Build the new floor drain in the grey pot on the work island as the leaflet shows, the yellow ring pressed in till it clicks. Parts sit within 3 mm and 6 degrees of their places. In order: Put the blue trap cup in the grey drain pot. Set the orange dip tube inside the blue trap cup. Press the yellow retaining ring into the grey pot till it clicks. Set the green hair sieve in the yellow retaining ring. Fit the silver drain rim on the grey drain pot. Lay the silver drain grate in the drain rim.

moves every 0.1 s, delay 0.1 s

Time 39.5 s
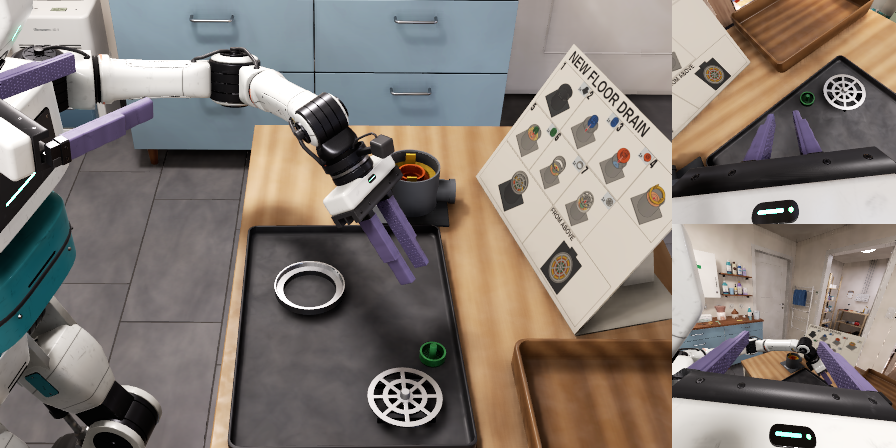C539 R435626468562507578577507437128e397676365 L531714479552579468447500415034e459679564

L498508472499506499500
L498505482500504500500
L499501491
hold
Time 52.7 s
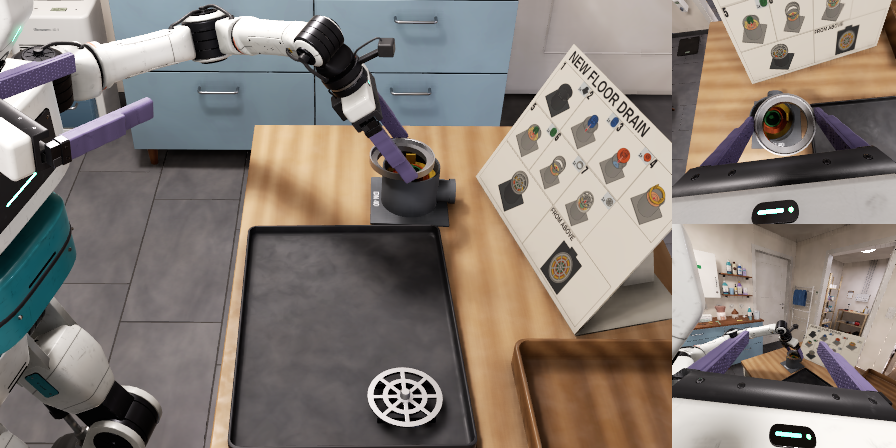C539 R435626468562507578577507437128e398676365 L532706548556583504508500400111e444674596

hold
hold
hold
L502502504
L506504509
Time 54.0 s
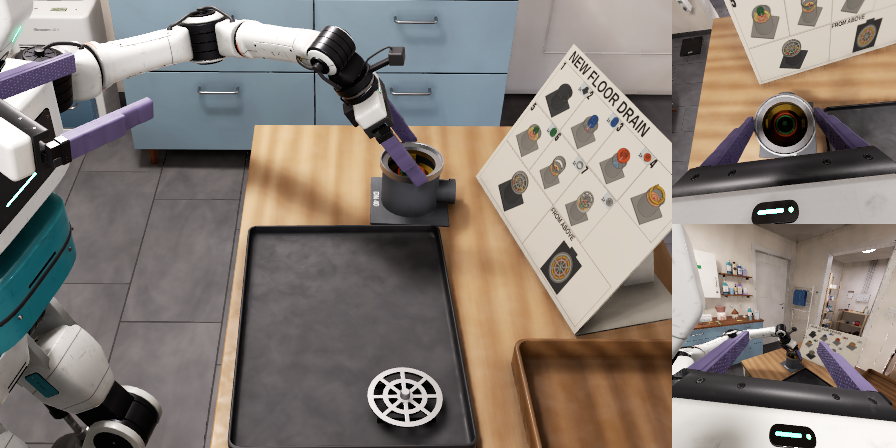C539 R435626468562507578578507437128e398676365 L537714556556582505508500400111e442676598

hold
L500500500500500500515
hold
hold
hold
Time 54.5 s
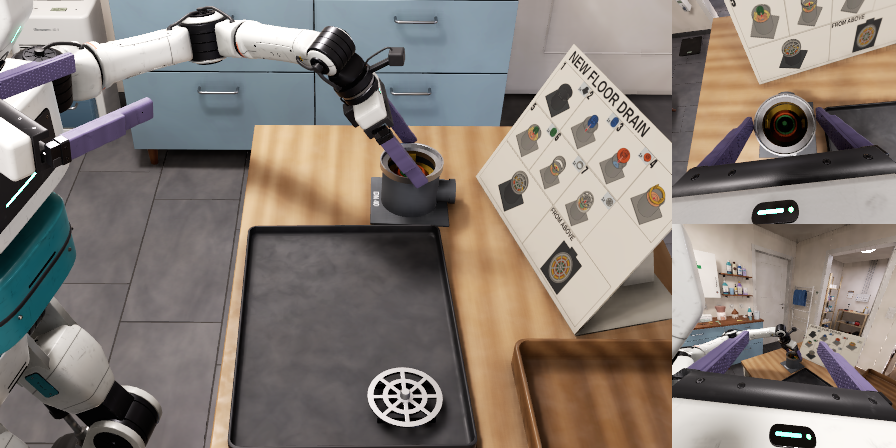C539 R435626468562507578578507437128e398676365 L537714556556582505508500400126e442676598

hold
hold
L500496500
L500489500
L499480495500501500460
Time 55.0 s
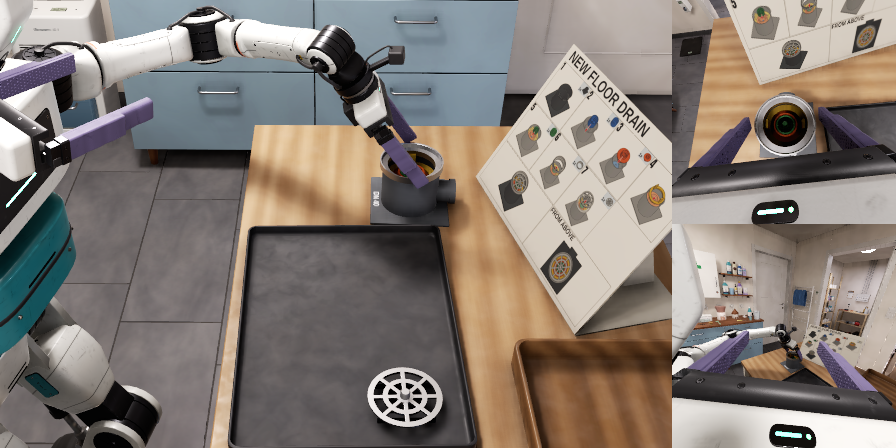C539 R435626468562507578578507437128e398676365 L537713556556582505508500400126e442675598

L498472489500502500460
L497475476500505500460
L494486460499509500500
L492496449499511499460
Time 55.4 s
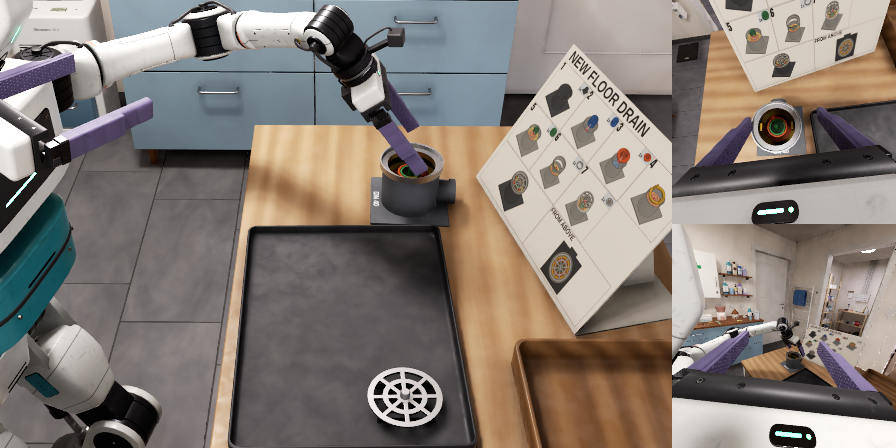C539 R435625468562507578578507437128e398676365 L536703547557583501502500400109e445672595

L492499446500512499460
L492501446500513499460
L492502447499512499460
L491504447499512499460
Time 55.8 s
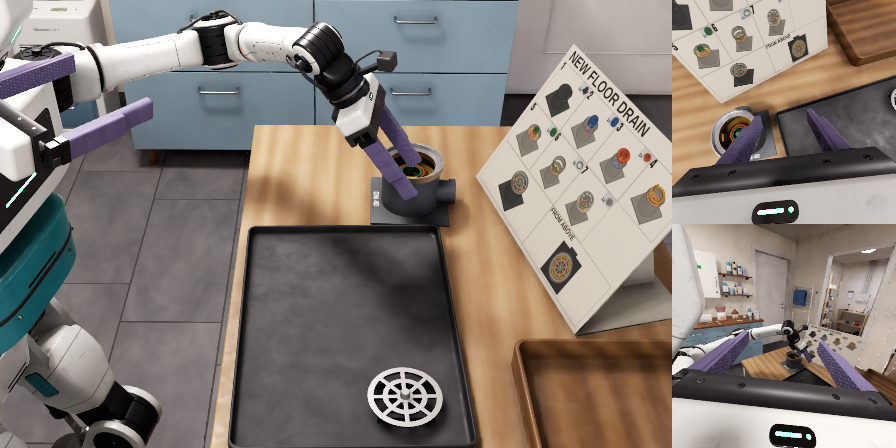C539 R435626468562507578577507437128e398676365 L532702523557582490483500401071e450672587

L491505447499512499473
L491507447499512499500
L491509447500512499500
L491510447500512499500
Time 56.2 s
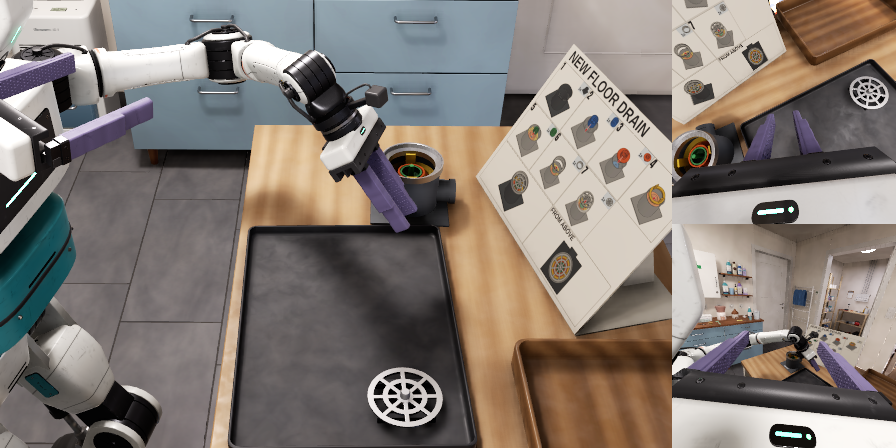C539 R435626468562507578577507437128e398676365 L528705500555581479465499406034e455674577

L491511448499512499500
L491512449499512499500e506504474
L491512449499512499500e505503473
L491512448499512499500
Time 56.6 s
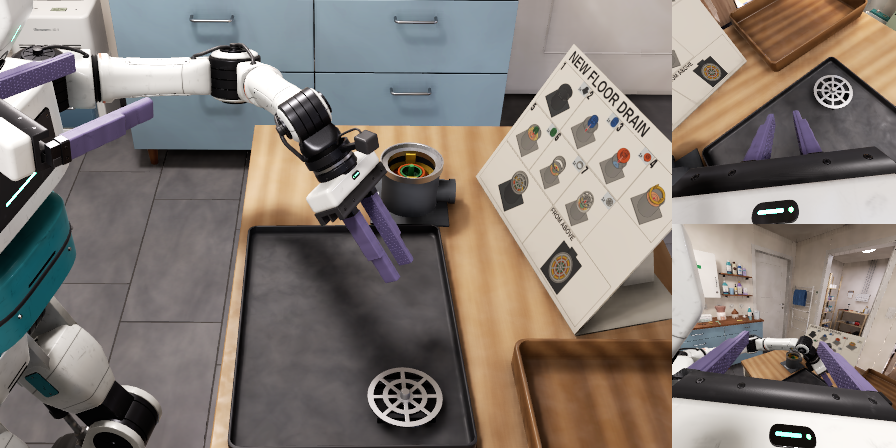C539 R435625468562507578577507437128e398676365 L525710476551580469449499414034e459676564

L491512448499512499500
L491511452499512498500
L491510458499510498500
L493507467499508499500
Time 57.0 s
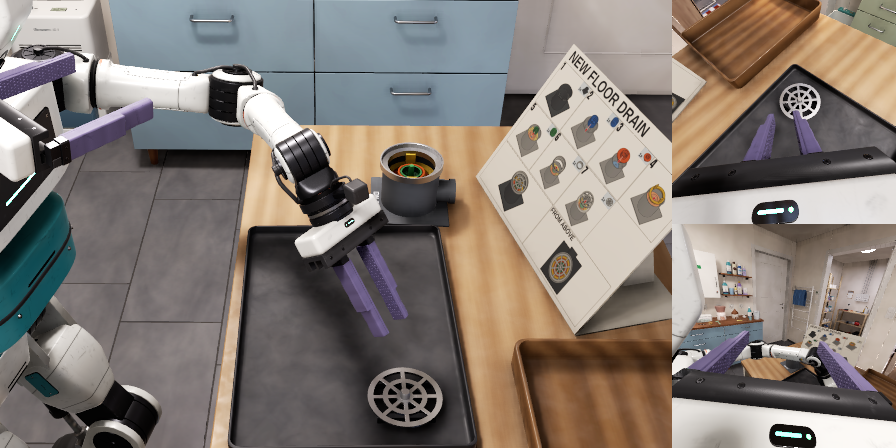C539 R435626468562507578577507437128e397676365 L520716452545579458433500426034e460678547

L496505477499505500500
L498503487500503500500
hold
L500499499
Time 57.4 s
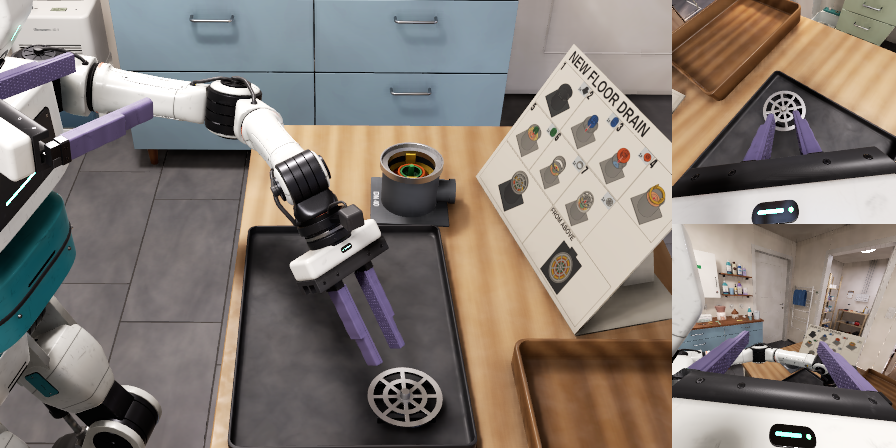C539 R435626468562507578577507437128e397676365 L519718445543579456429500430034e460679542

hold
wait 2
L504504497
L508508493
L512512487
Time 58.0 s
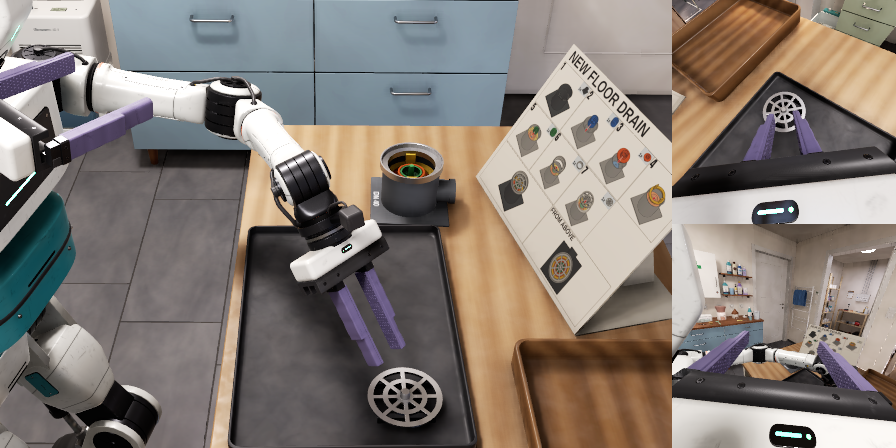C539 R435625468562507578578507437128e397676365 L520718444543579456429500430034e460679541

L515515484499500499500
L514516486
L511514491
L506512495
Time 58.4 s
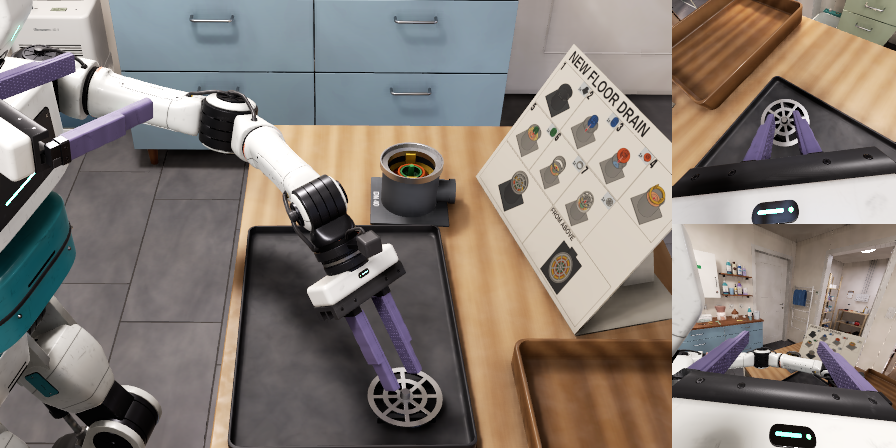C539 R435626468562507578577507437128e397676365 L526724438543578455429500430034e458681533

L502510497
L501506499
L500503500500500500466
hold
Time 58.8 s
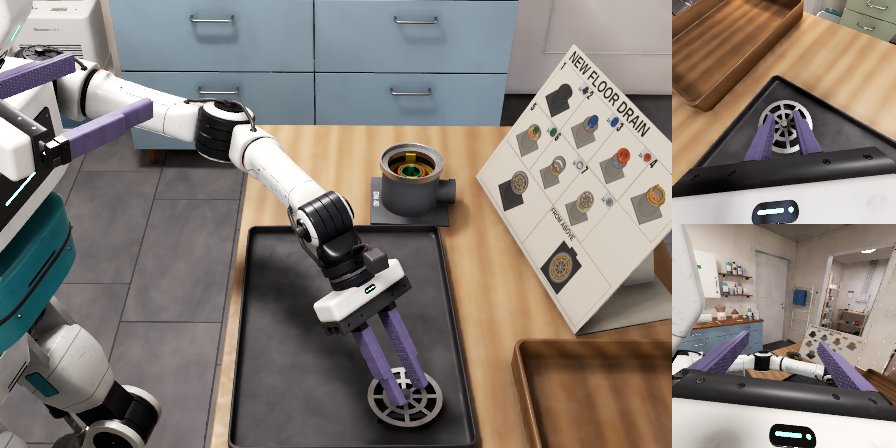C539 R435626468562507578578507437128e397676365 L527728437544578455429500430034e457682530

L500501501
hold
hold
hold
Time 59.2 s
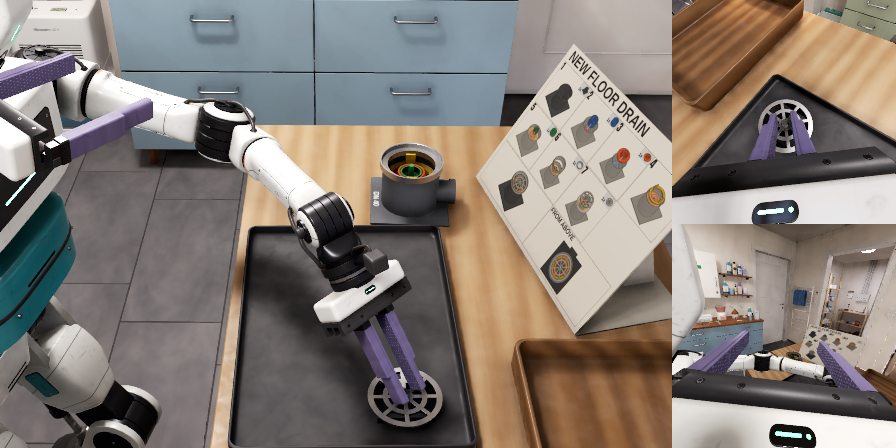C539 R435626468562507578578507437128e397676365 L527729437544578455429500430014e457682530

hold
hold
L500492500
L500482500
L500469502500499500500
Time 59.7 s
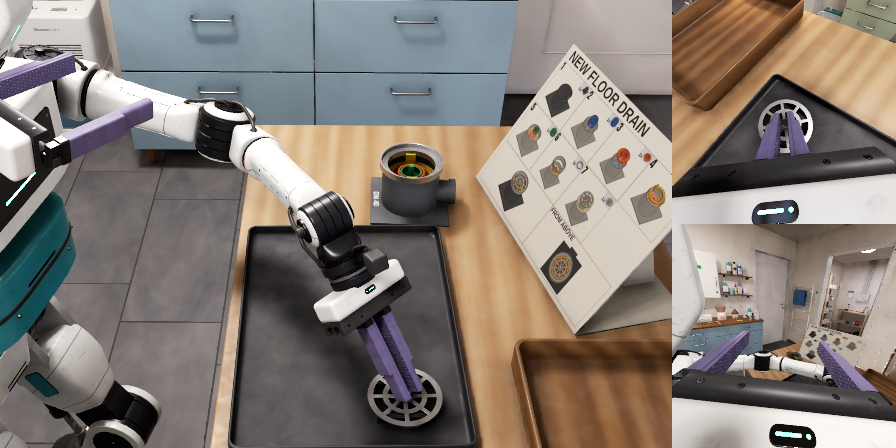C539 R435626468562507578578507437128e397676365 L527728437544578455429500430013e458682531

L501460507
L502458520500497500500
L503462532500494500500
L505473544500492500500
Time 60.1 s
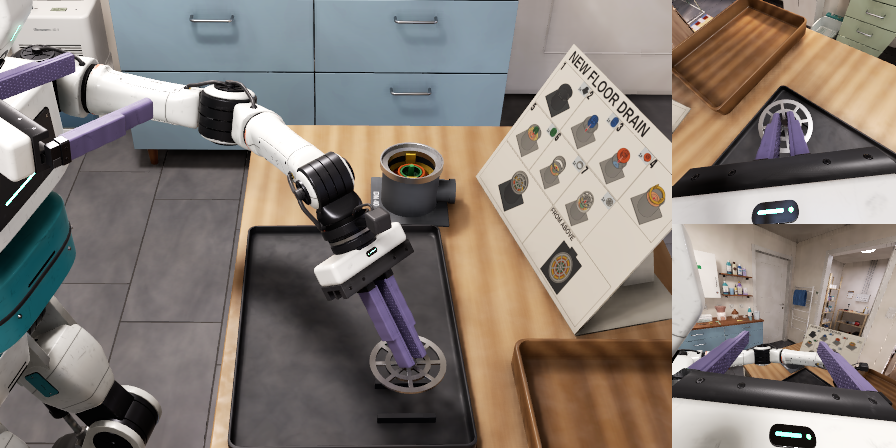C539 R435626468562507578578507437128e397676365 L528712441545578456430500428013e459674534

L505485551500490500500
L505494555500490500500
L505499556500490501500
L506501556500489501500
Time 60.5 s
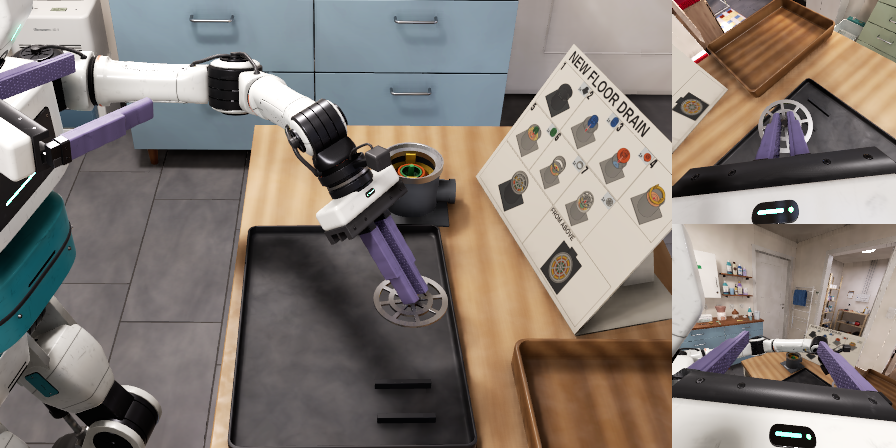C539 R435626468562507578578507437128e397676365 L530704463551578463441500419013e460672551

L506501556500489500500
L505500556500490500500
L505499556500490501500
L505499556501489501500
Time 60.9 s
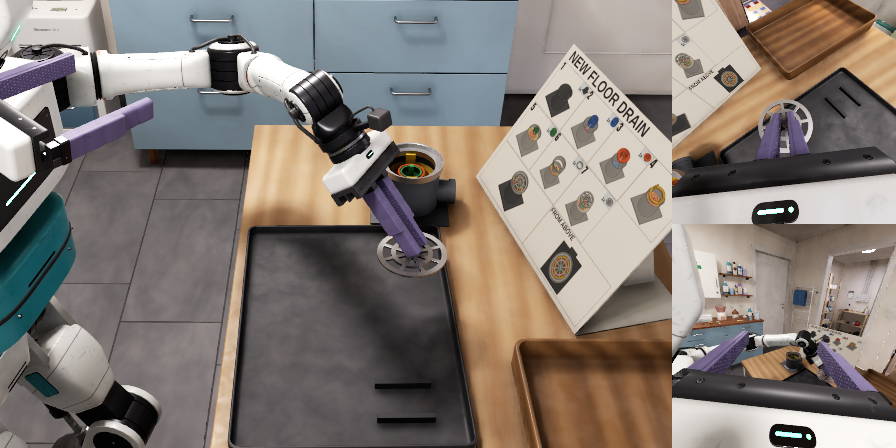C539 R435626468562507578578507437128e397676365 L532704488556577471455499411013e457674569

L505500556501489500500
L505500556500490500500
L505499556500490500500
L505499555500489500500
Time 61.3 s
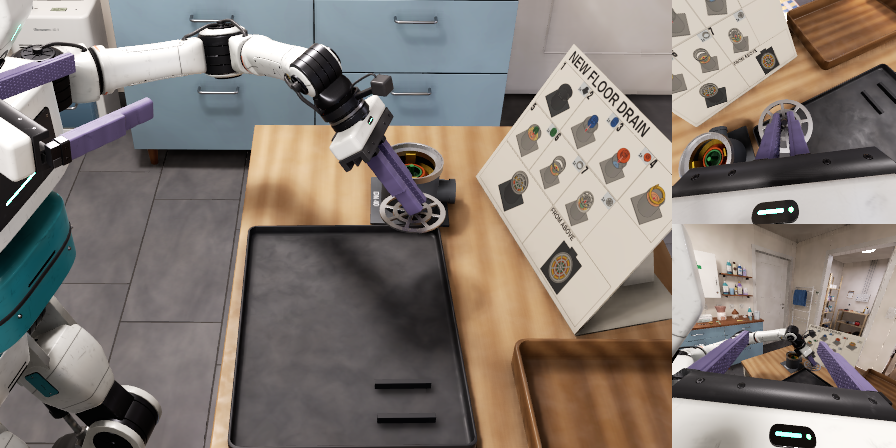C539 R435626468562507578578507437128e397676365 L534704516560578482472499404013e450674587

L504499554500490500500
L504499550501491500500
L503499542501492500500
L503499531500494500500
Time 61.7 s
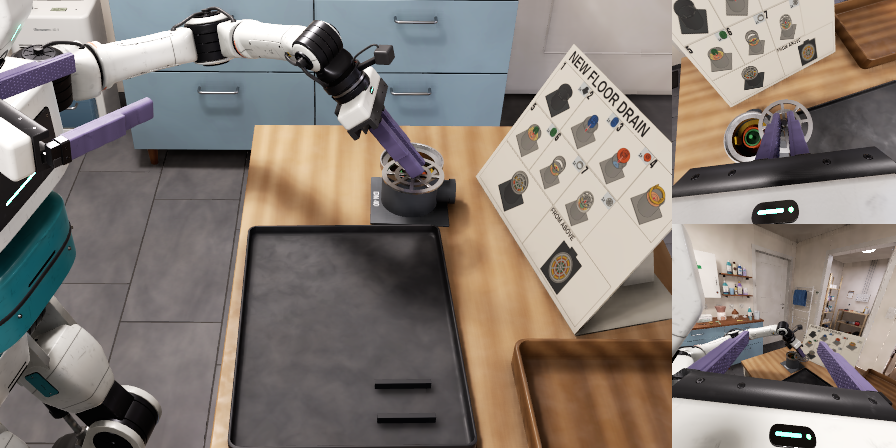C539 R435625468562507578578507437128e397676365 L536703539562578491486500401013e443674597

L502499520500496500500
L501500510
hold
hold
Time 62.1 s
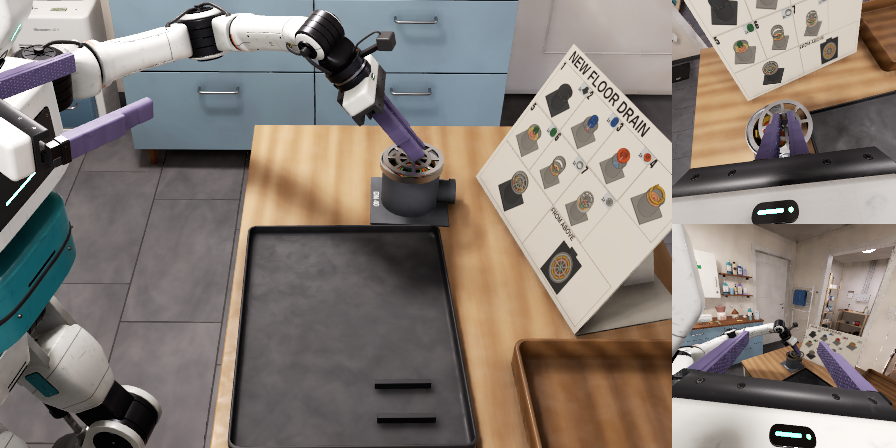C539 R435626468562507578578507437128e397676365 L537703547562578494491500400013e442674599

hold
hold
L500502505
L500504512
L500507517
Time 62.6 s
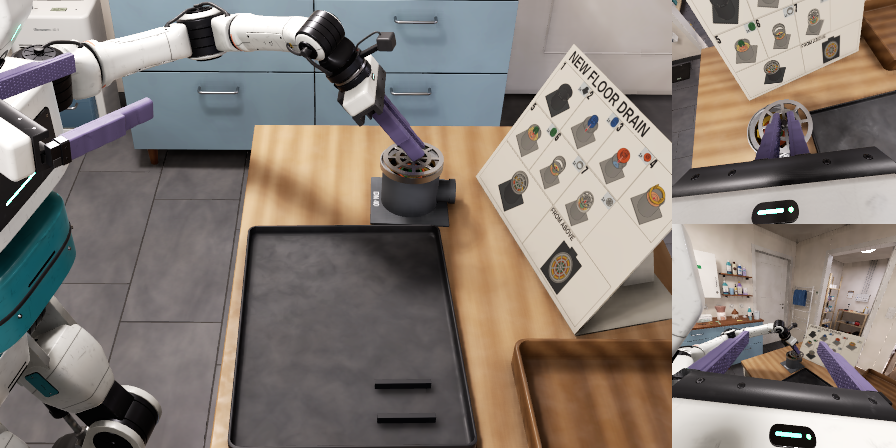C539 R435626468562507578578507437128e397676365 L537704549562578495491500400013e441674599

L500509517
L501510512
L500510506
L500510502
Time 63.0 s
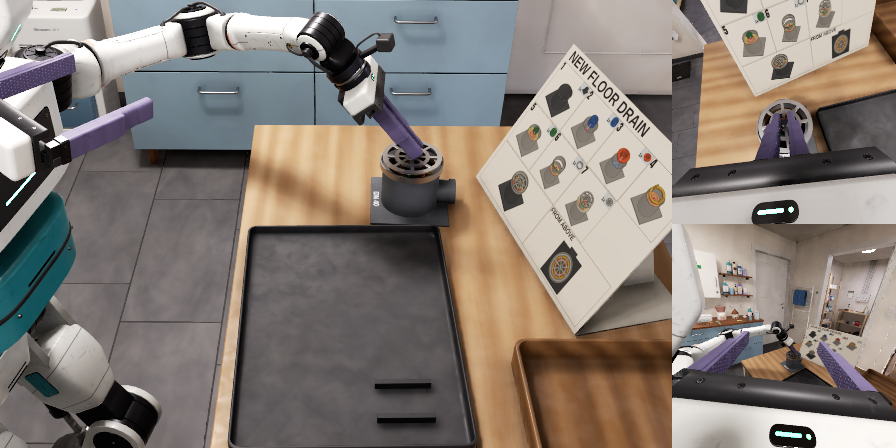C539 R435626468562507578578507437128e397676365 L537708555562578494491500400013e438676603

L500508500
L500505500
hold
hold
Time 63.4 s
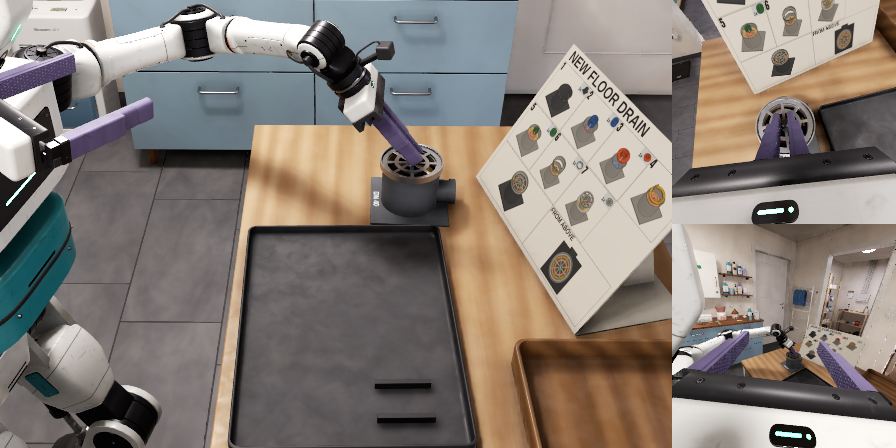C539 R435626468562507578578507437128e397676365 L537712555562578494491500400013e437677603

L500500500500500500515
hold
hold
hold
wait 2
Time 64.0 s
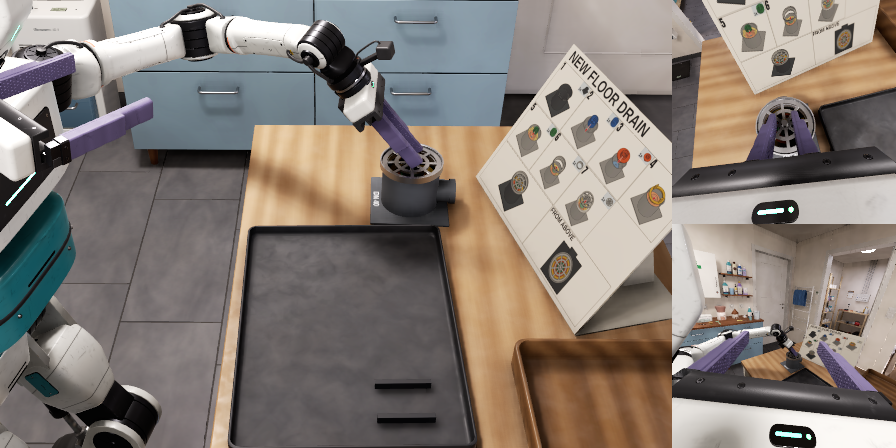C539 R435626468562507578578507437128e397676365 L537711555562578494491500400028e437677603

L499499500
L499492500
L499483500
L494473500e501489500
L487465501e498486503
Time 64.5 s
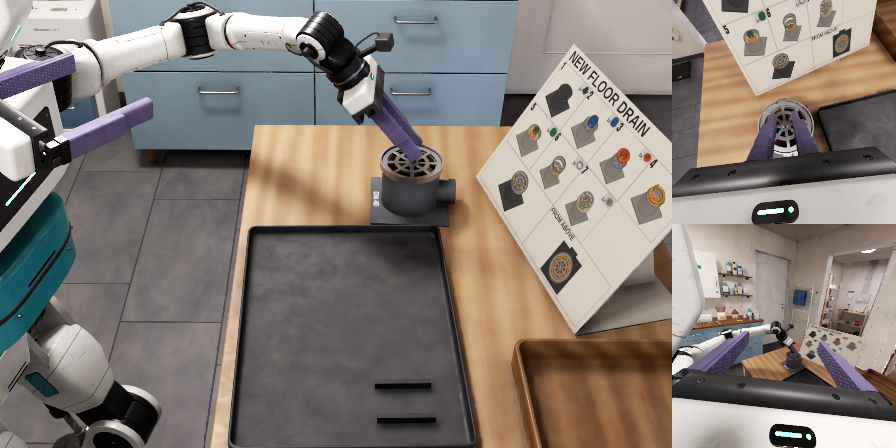C539 R435626468562507578578507437128e397676365 L536704555563578494491500400028e437674603

L474463503e492487509
L465466504e487489513
L464470504
L467475503
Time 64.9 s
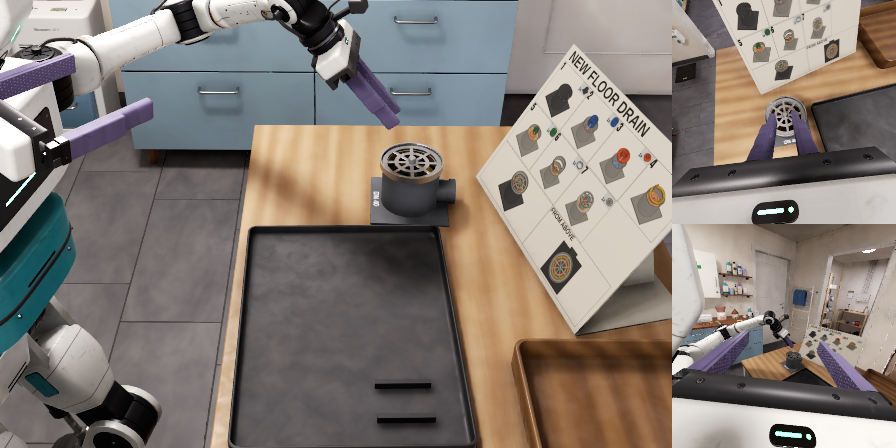C539 R435625468562507578578507437128e397676365 L522689556563577494491500400028e432669608

L476483502
L485489502
L493495500
L498498500
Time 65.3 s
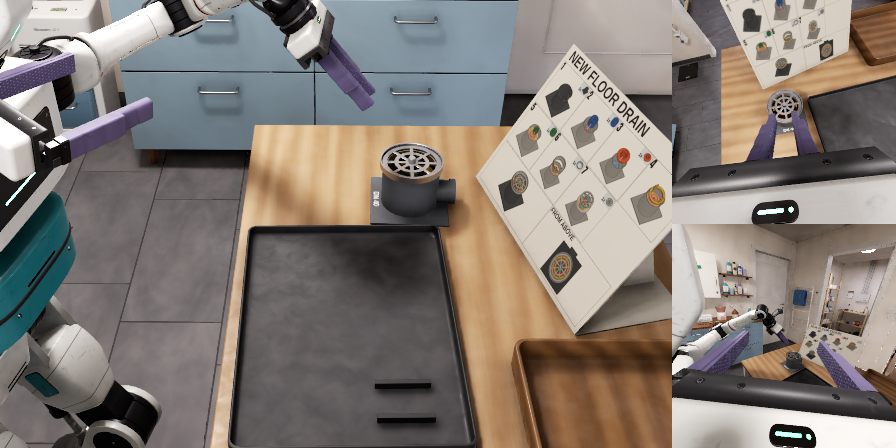C539 R435626468562507578578507437128e397676365 L515683557563578494491500400028e429668610

hold
hold
hold
hold
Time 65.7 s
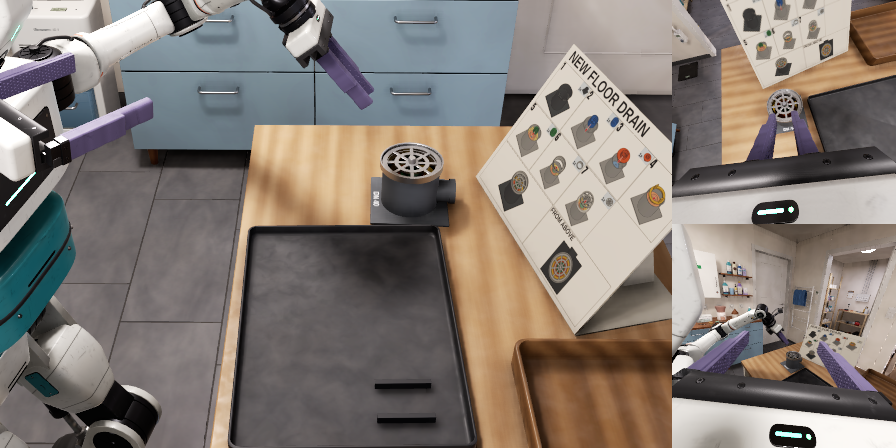C539 R435626468562507578578507437128e397676365 L515683557562578494491500400028e429668610

hold
hold
hold
hold
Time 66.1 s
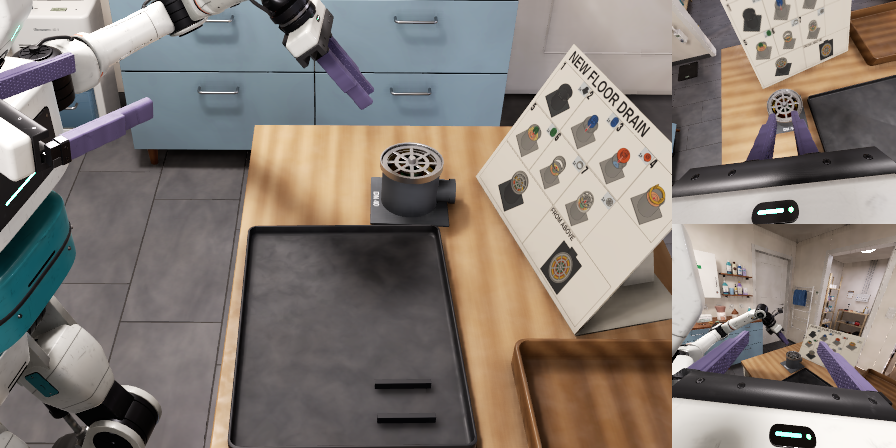C539 R435626468562507578578507437128e397676365 L515683557562578494491500400028e430668610

done
